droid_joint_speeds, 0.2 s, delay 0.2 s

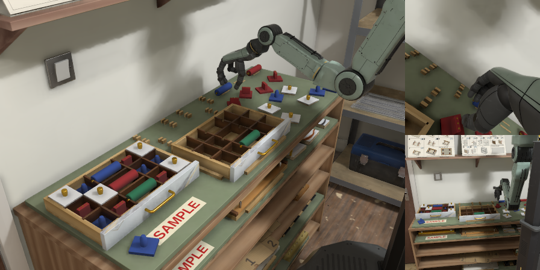R joints 30 14 97 5 -68 -7, 629 -268 119, 11 -4 -99, 92 -39 11, 41, tips 19 26 149, 30 86 150, 8 86 150, -13 49 79. Torso joints 768. Base. Camera 392 1222 777, 20 -84 -51, -97 -23 -1

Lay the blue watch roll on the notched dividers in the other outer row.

[0.24, 0.44, -0.79, 0.21, 0.36, -0.32, 0.65, 0.000, 0.000, 0.000, 0.000, 0.000, 0.000, 0.000, 0.000, 0.000, 0.000, 0.000, 0.000, 0.000, 0.000, 0.000, 0.00]
